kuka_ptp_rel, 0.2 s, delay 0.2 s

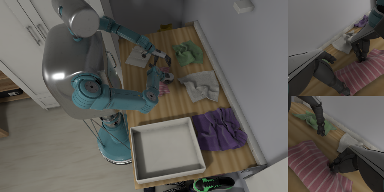R joints 54 0 -95 69 18 -58 96, 448 91 801, -7 21 -98, 100 1 -7, 0, tips 14 42 126, 22 51 126, 4 49 126. L joints 22 49 -49 107 25 -44 49, 441 203 852, 2 -21 -98, -99 16 -5, 94, tips 15 8 124, 22 -102 125, 5 -101 126. Torso joints 392. Base. Camera 257 -713 1915, 1 55 -84, 98 -18 -11

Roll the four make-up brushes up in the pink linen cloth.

R: PTP_REL {A1 0.48, A2 1.02, A3 0.86, A4 -0.80, A5 2.79, A6 3.52, A7 -2.56}
R: SET_thumb({thumb_x 0.5, thumb_y 5.1, thumb_z -1.9})
R: SET_index({index_x -0.5, index_y -3.2, index_z -1.1})
R: SET_middle({middle_x 0.0, middle_y -1.8, middle_z -0.5})
